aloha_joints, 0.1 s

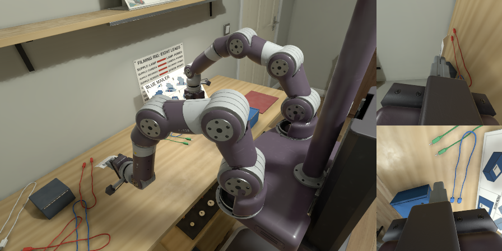R joints -5 29 32 67 0 51 -86, 533 -149 174, 3 0 -100, 100 1 3, 0. L joints 24 16 70 78 -21 -60 -84, 561 333 167, 96 9 -26, -26 -3 -96, 0. Torso joints 727. Base. Camera -110 514 751, 59 -55 -58, -73 -68 -9
[0.412, 0.280, 1.224, 1.364, -0.361, -1.049, -1.466, 0.00, -0.082, 0.501, 0.554, 1.175, 0.001, 0.884, -1.500, 0.00, 0.727, 0.000, 0.000, 0.000]

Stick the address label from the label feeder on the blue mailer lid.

[0.278, 0.195, 1.282, 1.456, -0.227, -1.102, -1.517, 0.00, -0.081, 0.500, 0.555, 1.176, 0.002, 0.882, -1.501, 0.00, 0.727, 0.000, 0.000, 0.000]
